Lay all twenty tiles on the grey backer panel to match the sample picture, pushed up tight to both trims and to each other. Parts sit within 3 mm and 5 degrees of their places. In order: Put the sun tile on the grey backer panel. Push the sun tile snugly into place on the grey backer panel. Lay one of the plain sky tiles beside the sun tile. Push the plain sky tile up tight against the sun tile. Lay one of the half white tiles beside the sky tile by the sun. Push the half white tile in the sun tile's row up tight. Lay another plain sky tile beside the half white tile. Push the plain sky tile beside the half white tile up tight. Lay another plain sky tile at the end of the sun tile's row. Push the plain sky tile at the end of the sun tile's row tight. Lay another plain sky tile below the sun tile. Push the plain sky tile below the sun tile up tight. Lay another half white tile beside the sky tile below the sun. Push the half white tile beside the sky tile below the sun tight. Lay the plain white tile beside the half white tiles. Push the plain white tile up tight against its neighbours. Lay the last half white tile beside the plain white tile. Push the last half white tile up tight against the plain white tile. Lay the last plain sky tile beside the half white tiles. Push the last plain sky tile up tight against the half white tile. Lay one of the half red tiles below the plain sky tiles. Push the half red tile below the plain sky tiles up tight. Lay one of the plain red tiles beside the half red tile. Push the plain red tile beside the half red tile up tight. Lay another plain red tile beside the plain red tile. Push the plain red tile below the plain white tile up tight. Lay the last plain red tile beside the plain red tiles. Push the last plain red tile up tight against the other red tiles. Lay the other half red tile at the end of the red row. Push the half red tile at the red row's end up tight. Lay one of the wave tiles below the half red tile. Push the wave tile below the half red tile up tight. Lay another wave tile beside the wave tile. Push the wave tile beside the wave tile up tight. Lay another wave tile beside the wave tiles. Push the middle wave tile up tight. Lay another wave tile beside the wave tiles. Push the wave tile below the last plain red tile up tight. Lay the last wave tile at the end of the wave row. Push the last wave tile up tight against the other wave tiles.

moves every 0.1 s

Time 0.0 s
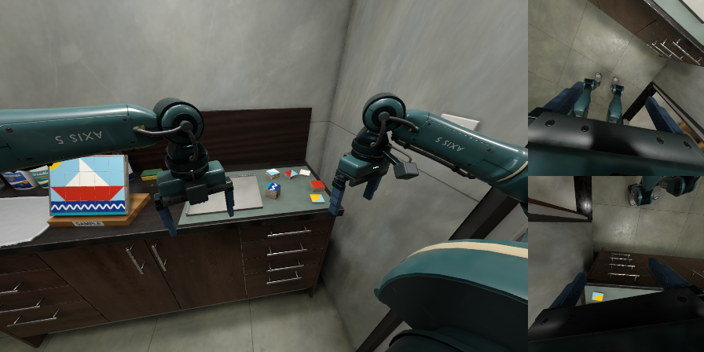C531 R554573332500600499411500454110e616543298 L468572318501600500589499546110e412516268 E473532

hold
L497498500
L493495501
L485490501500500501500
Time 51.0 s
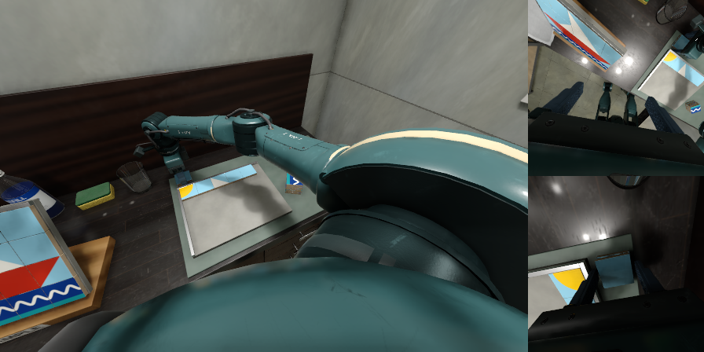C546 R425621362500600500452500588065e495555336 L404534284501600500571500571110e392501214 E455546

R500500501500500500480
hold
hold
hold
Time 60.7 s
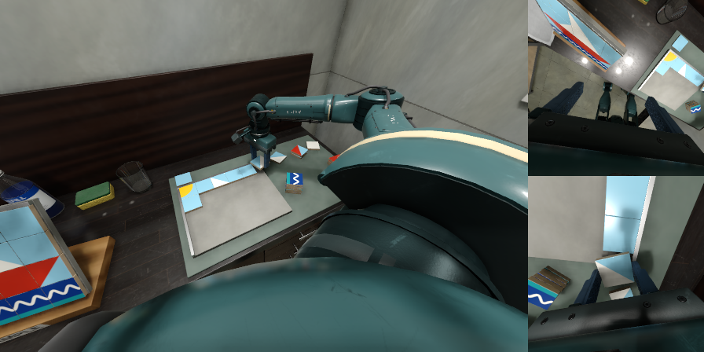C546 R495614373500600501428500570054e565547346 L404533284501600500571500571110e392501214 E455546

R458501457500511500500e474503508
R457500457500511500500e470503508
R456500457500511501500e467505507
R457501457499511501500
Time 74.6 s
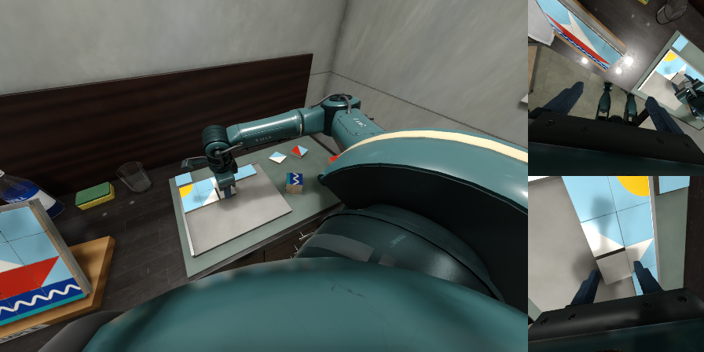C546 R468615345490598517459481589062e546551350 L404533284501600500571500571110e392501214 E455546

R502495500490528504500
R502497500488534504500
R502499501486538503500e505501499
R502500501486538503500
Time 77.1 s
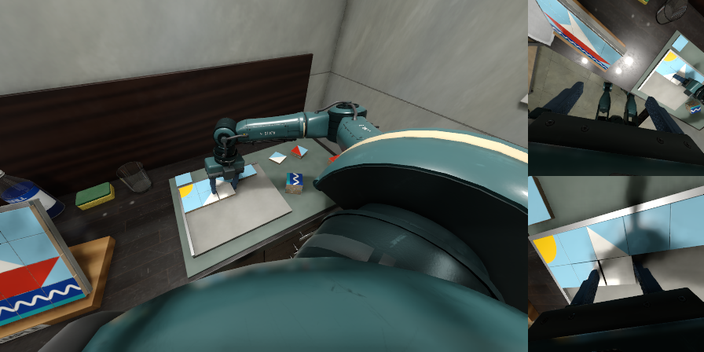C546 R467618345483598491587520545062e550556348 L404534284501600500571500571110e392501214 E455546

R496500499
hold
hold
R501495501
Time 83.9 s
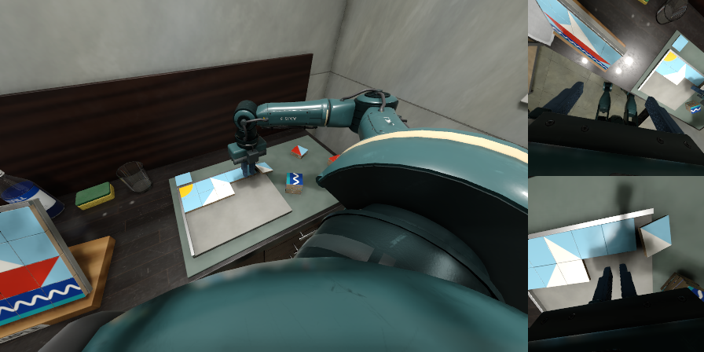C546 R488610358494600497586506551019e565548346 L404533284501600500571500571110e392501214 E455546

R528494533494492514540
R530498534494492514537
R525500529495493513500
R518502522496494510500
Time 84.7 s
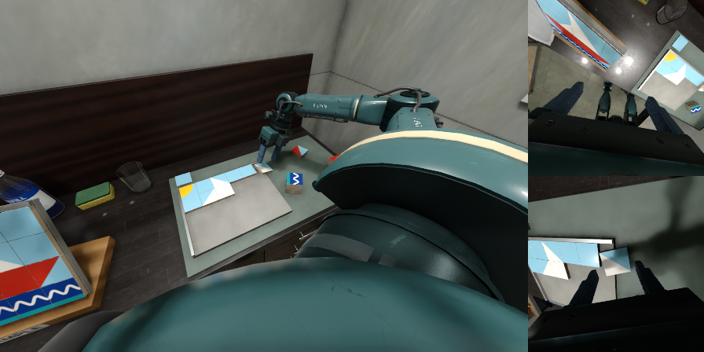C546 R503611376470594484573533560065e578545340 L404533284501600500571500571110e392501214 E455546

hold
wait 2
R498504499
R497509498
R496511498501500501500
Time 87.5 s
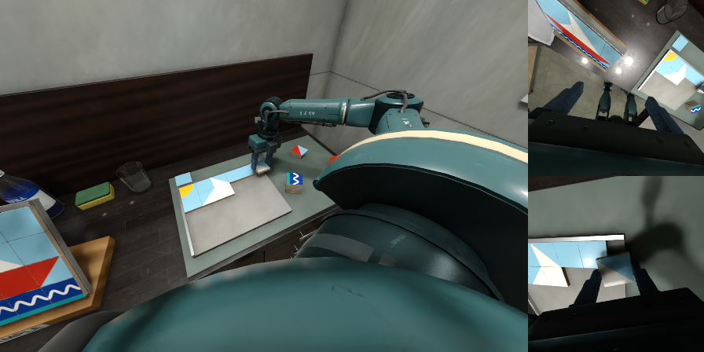C546 R497614370483598492579519559054e573547342 L404533284500600500571500571110e392501214 E455546

R474498467505508487500e473503512
R471499464505509489500
R475500469503508493500
R482501476501506497500
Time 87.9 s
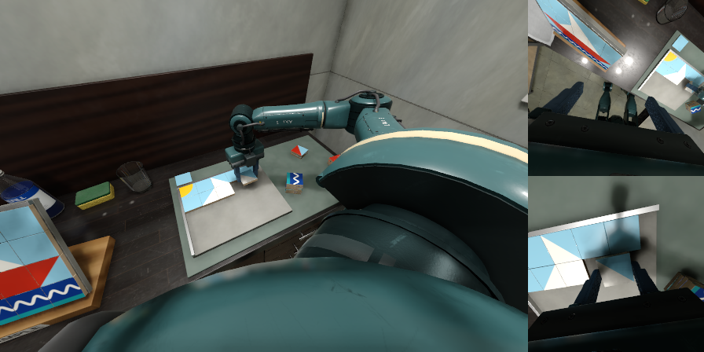C546 R485613354499600500587501549054e561549347 L404533284501600500571500571110e393501214 E455546

R490501486500504499500
R496501494
R498501499
hold
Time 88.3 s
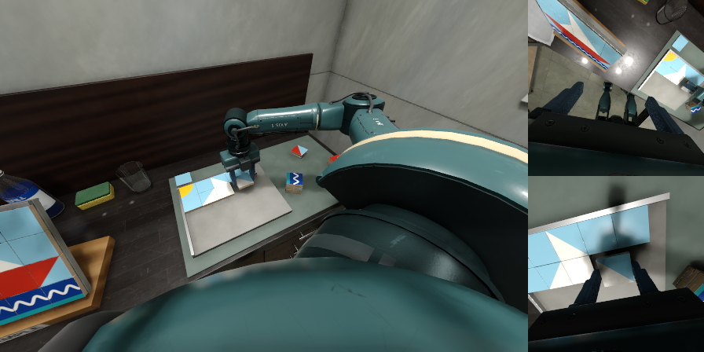C546 R483613352500600500588500547054e557550348 L404533284501600500571500571110e392501214 E455546

R500500500
hold
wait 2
R500504500
R500509500
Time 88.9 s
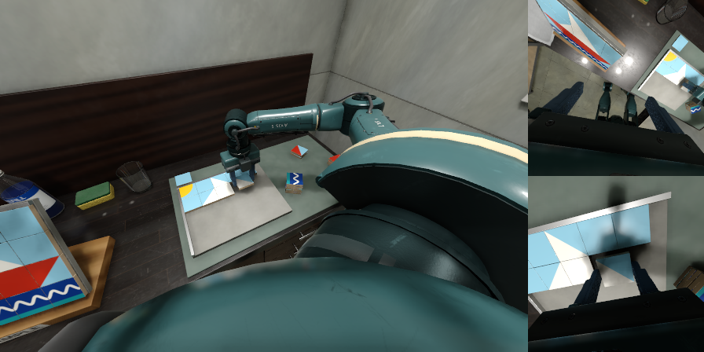C546 R483615352500600499588500547054e557550348 L404533284501600500571500571110e392501214 E455546

R500511500
R499509501
R499507501
R499505502
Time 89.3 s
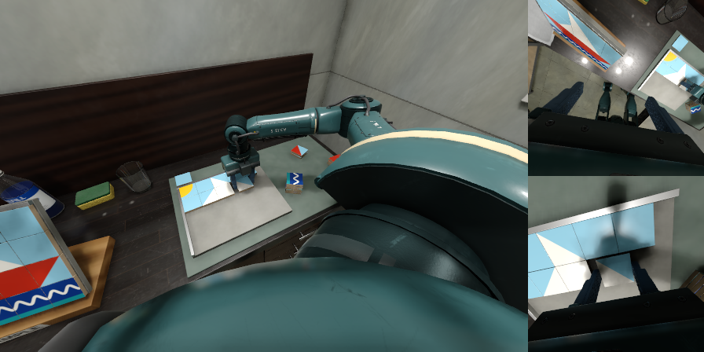C546 R483619352500600500588500547054e557552348 L404533284501600500571500571110e392501214 E455546

R499503502
R499502502500500500510
R499501501500500500507
hold
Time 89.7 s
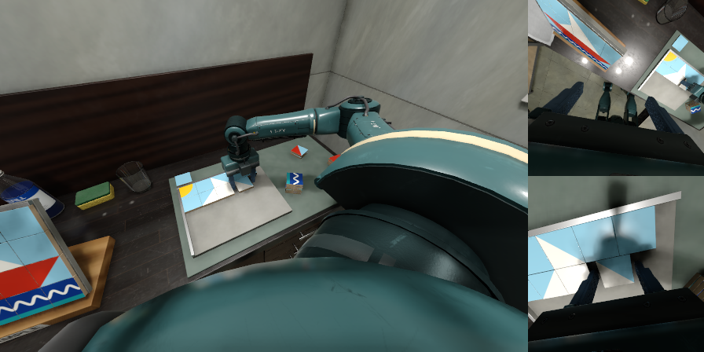C546 R482619353500600500588501547061e556552348 L404533284501600500571500571110e392501214 E455546

hold
hold
R500498500497500506500
R499497500494500511500
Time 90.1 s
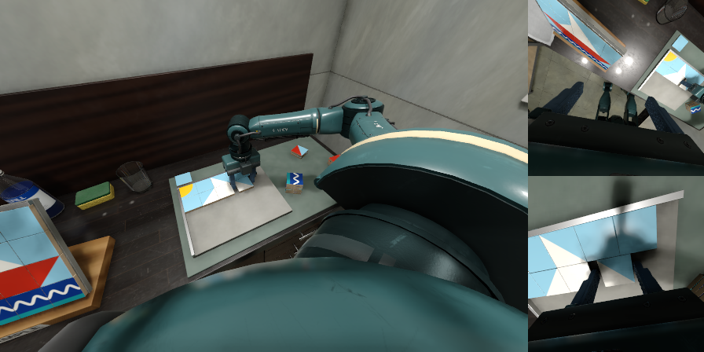C546 R482619353494600496588507547061e558552347 L404533284501600500571500571110e393501214 E455546

R498497500494500512500
R496497499496500509500
R493498498498500505500
R491500497
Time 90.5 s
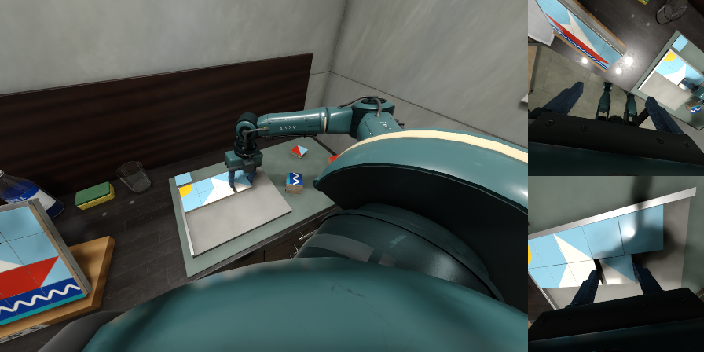C546 R480618352483598491587520546061e563552346 L404533284501600500571500571110e392501214 E455546

R492500497
R494500498
hold
hold
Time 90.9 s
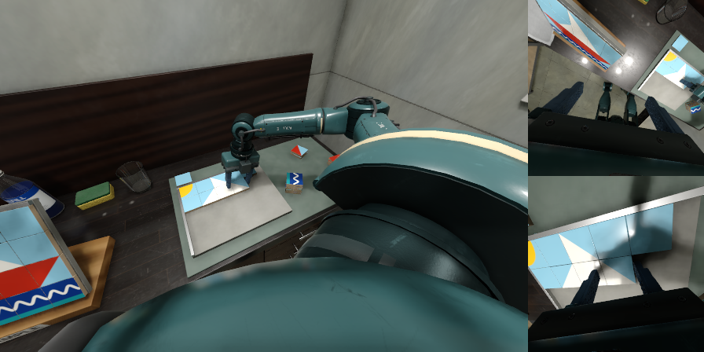C546 R478618351483598491587519546062e561552346 L404533284501600500571500571110e392501214 E455546

R501496501
R503492501500500500511
R503493501
R501497501501500499500
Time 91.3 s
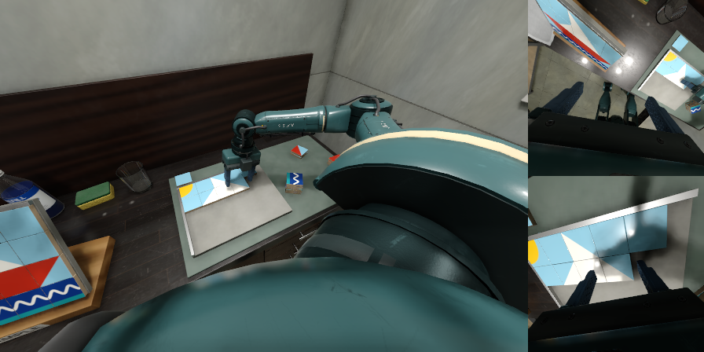C546 R479615352483598491587519546073e562551346 L404533284501600500571500571110e392501214 E455546

R501499501502500496500
R501498501503500494500
R500498501503500493500
R498499502503500493500
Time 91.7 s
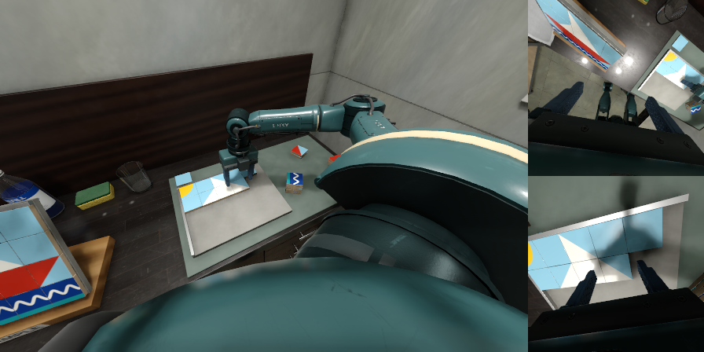C546 R479615352492600496588509547073e558551347 L404533284501600500571500571110e392501214 E455546

R488499503504501493500
R477499504503501494500
R464499507502500496500e455500506
R453500508501500498500
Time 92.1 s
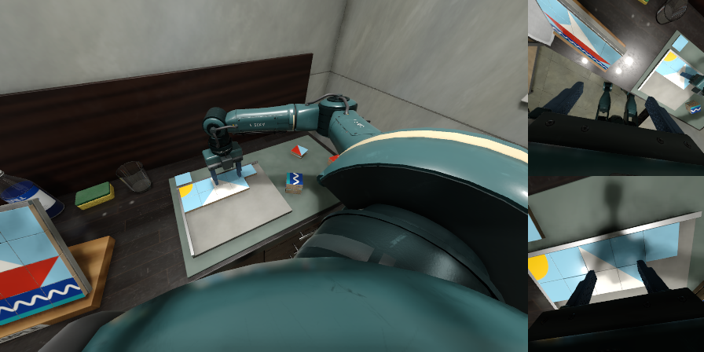C546 R467614355500600500589500546073e544552350 L404533284500600500571500571110e392501214 E455546

R447500508
R444501508500501500500
R444501509
R445501509
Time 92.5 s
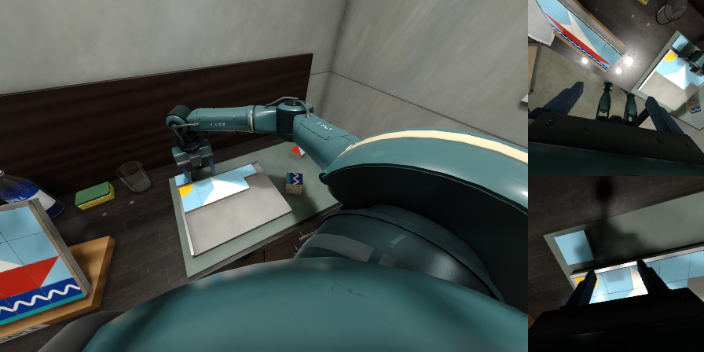C546 R442615359501600500589500545073e519553347 L404533284500600500571500571110e392501214 E455546

R450501508
R458502506500501500500
R471502505
R483501503
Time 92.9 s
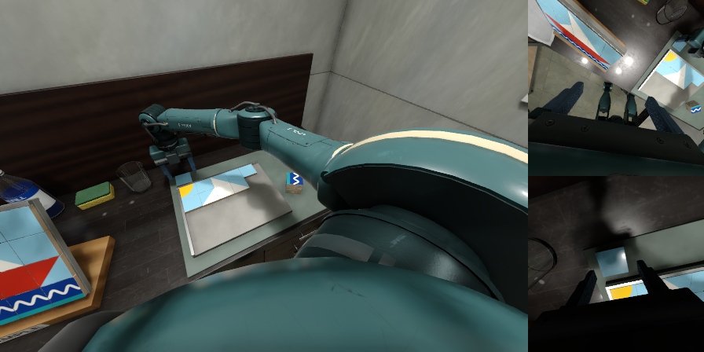C546 R426615361501600499590499544073e497552338 L404533284500600500571500571110e393501214 E455546

R493501502
R498500501
hold
hold
hold
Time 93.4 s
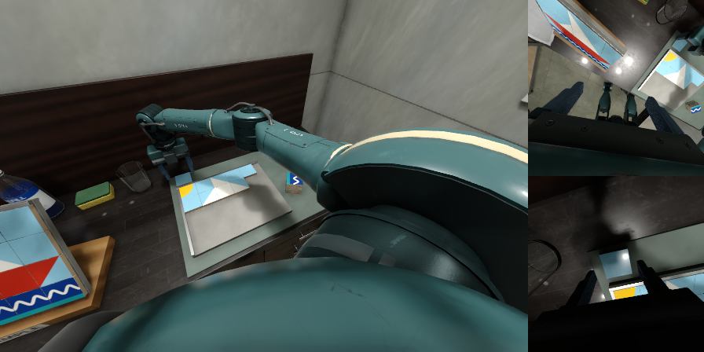C546 R425615361500600500590500544073e495552336 L404533284501600500571500571110e392501214 E455546

R501506500
R501511500
R500513500
R500512499
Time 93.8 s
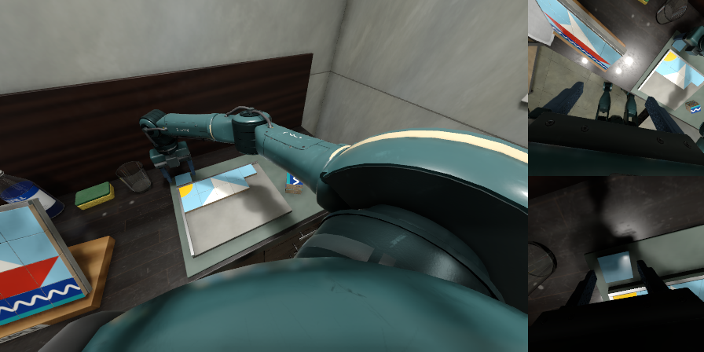C546 R425620361500600500590500544073e494554336 L404533284501600500571500571110e392501214 E455546

R500510499
R500508500
R500505500
R500503500
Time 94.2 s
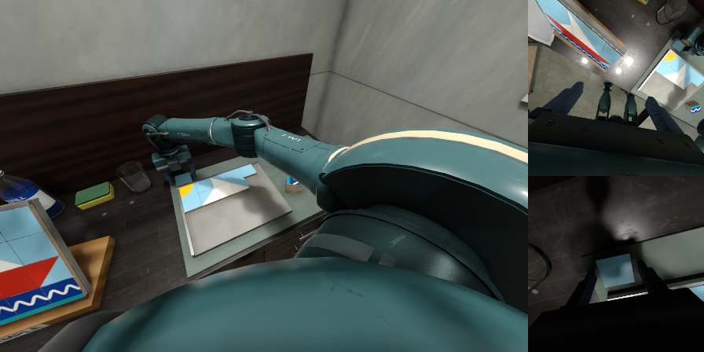C546 R425623361500600500590500544073e494556335 L404533284501600500571500571110e392501214 E455546

hold
hold
R500500500500499500473
hold
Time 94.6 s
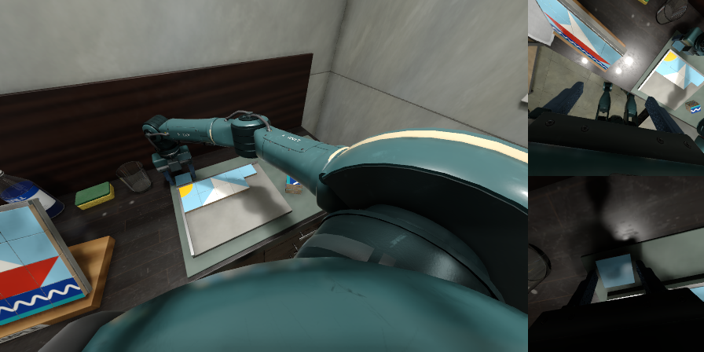C546 R425623361500600500589500545068e494556335 L404533284501600500571500571110e392501214 E455546

hold
hold
hold
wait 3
R500493500
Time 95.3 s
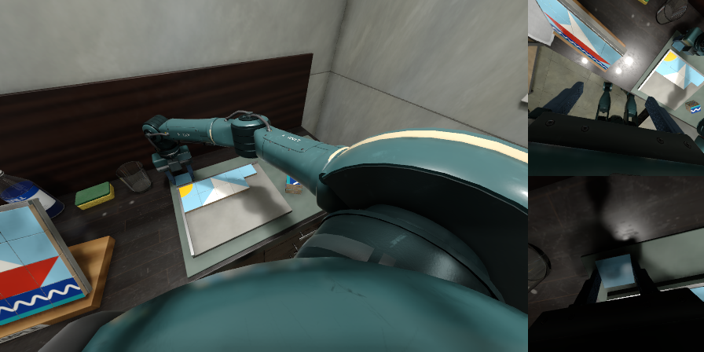C546 R425623361500600500589500545054e494556335 L404533284501600500571500571110e392501214 E455546

R501487500
R507481500
R516480500
R530485499
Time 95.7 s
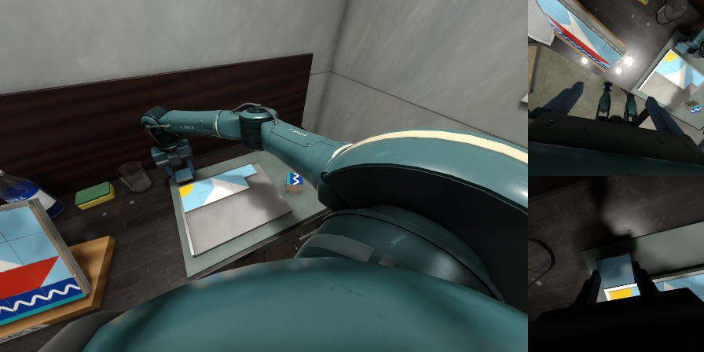C546 R429616361500600500589500545054e500553339 L404533284501600500571500571110e393501214 E455546

R543493498
R554498498500500500500
R560500498
R563501497499499500500
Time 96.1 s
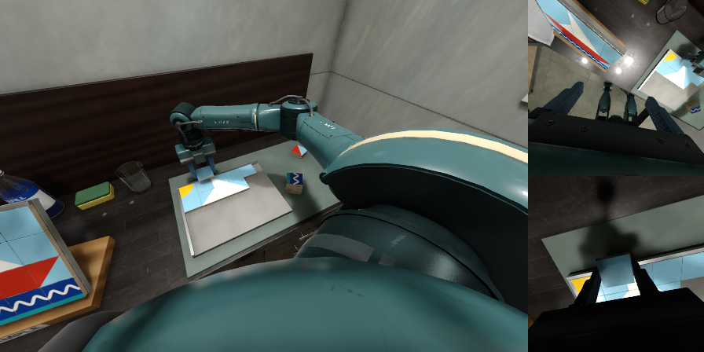C546 R451614360500600501589500545054e525553349 L404533284501600500571500571110e392501214 E455546

R564500497
R563501497
R560501497
R557501497
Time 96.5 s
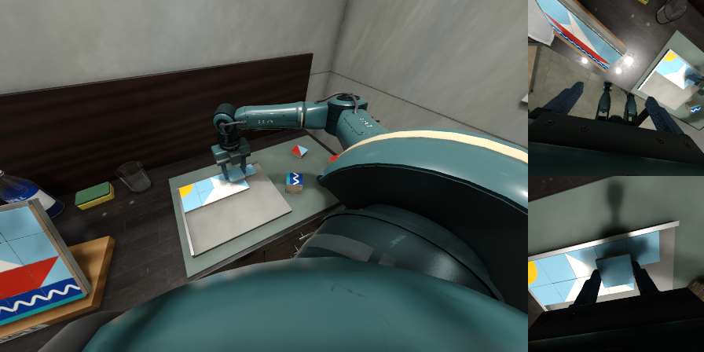C546 R478614359500600500589500546054e552551349 L404533284501600500571500571110e392501214 E455546

R549501498500499500500
R535502499
R521501499500500499500
R510501499
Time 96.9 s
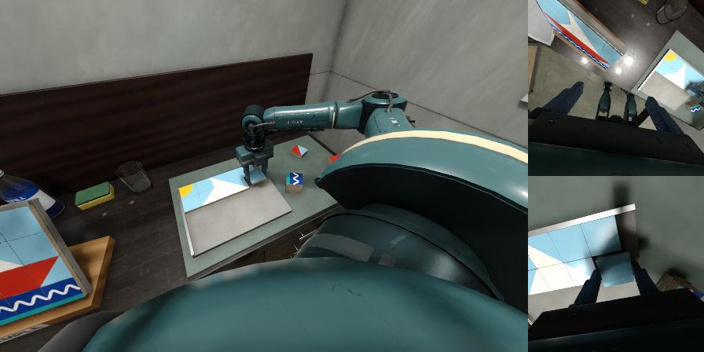C546 R494614358499600500588501547054e567548345 L404533284501600500571500571110e392501214 E455546

hold
hold
hold
hold
R500502501
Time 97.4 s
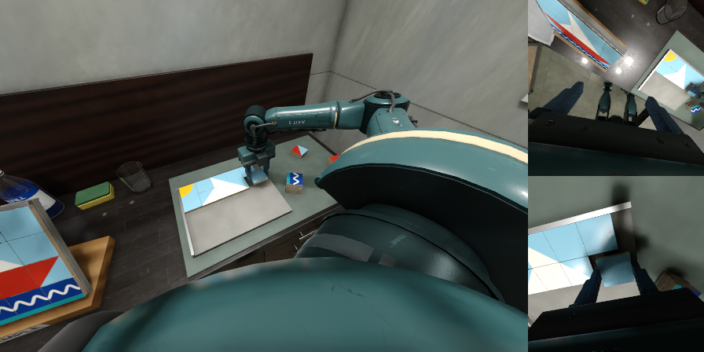C546 R495614358500600500589500546054e568548345 L404533284501600500571500571110e392501214 E455546

R500506501
R499509501
R499509501
R499507502
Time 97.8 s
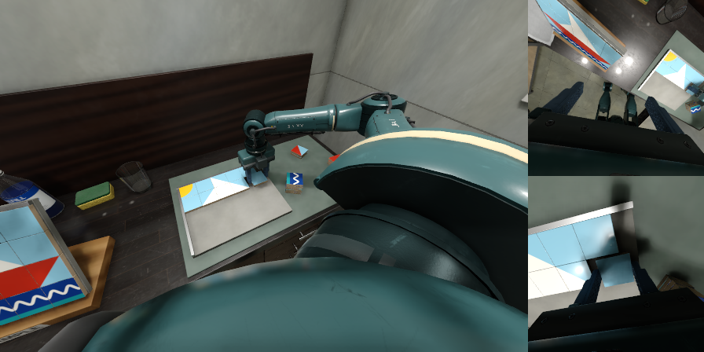C546 R495618358500600500589500546054e567549345 L404533284501600500571500571110e392501214 E455546

R499505502
R499502502
R499501502500500500510
R499501502501500500507
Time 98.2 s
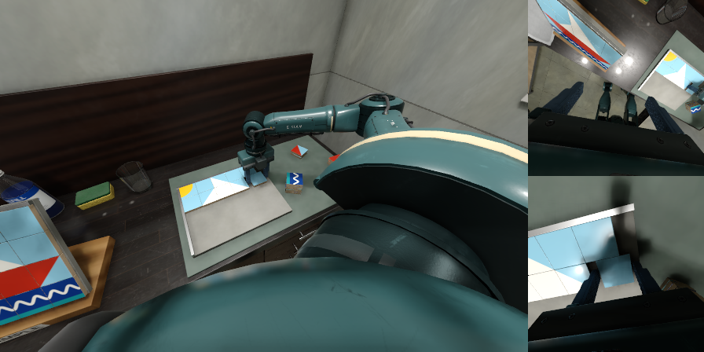C546 R495619359500600500589500546064e566550345 L404533284501600500571500571110e392501214 E455546

hold
hold
R500500500499500501500
R500498500496500506500
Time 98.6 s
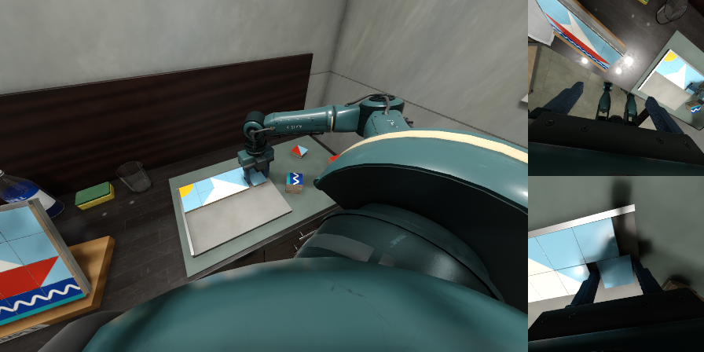C546 R494619359500600500589500547061e567550345 L404533284501600500571500571110e392501214 E455546

R500497500494500512500
R498496500494500512500
R496497498495500509500
R492498497498500505500
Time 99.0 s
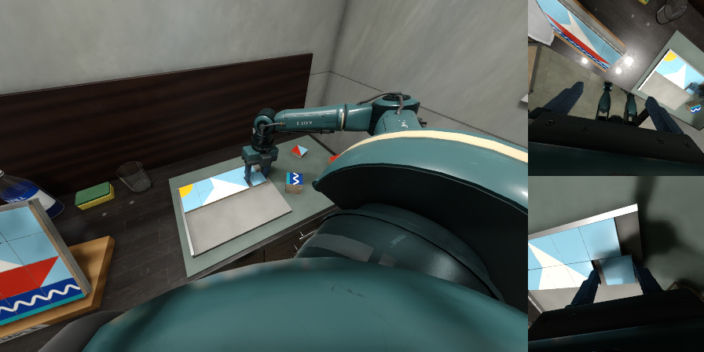C546 R493618359484598491587518545061e572548343 L404533284501600500571500571110e392501214 E455546

R490500497
R491500497
R494500498
hold
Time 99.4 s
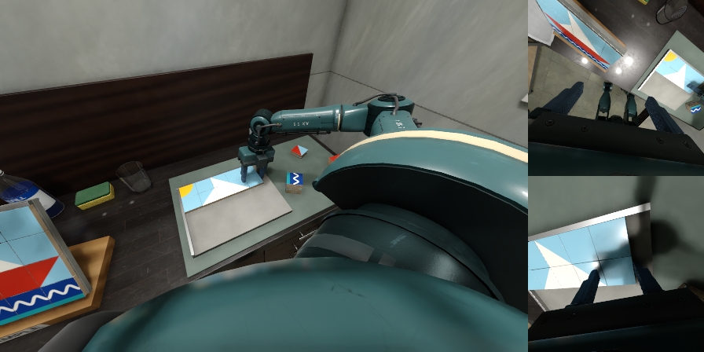C546 R490618358483598491587519546062e570549343 L404533284501600500571500571110e392501214 E455546

hold
hold
R501496501
R504491502500499500511
R506490504501496500500
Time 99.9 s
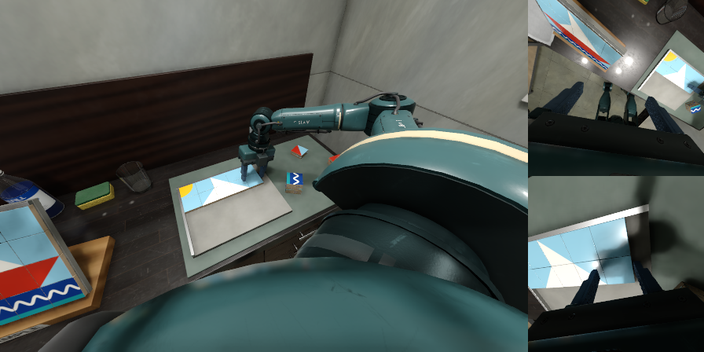C546 R491616358483598491587519546065e571549343 L404533284501600500571500571110e393501214 E455546

R509491507502492500500
R515493514504484498500
R522496520506476496500
R528499524507470494500
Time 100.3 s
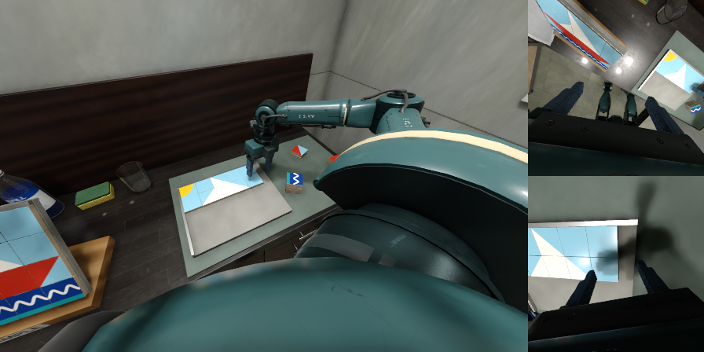C546 R497613364487599493574514566073e574547342 L404533284501600500571500571110e392501214 E455546

R532500528507465493500
R532500528506464494500e505493498
R532500528505464494500
R532500528503463496500
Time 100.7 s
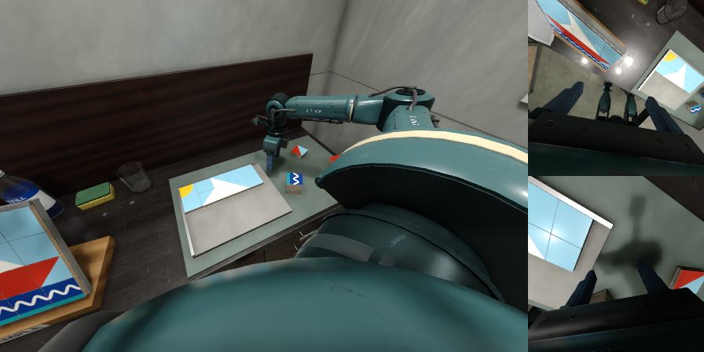C546 R511613377498600499529501596073e576545341 L404533284501600500571500571110e392501214 E455546

R531501528501463498500
R530500527500464499500
R530500527500463499500
R530500527500463500500
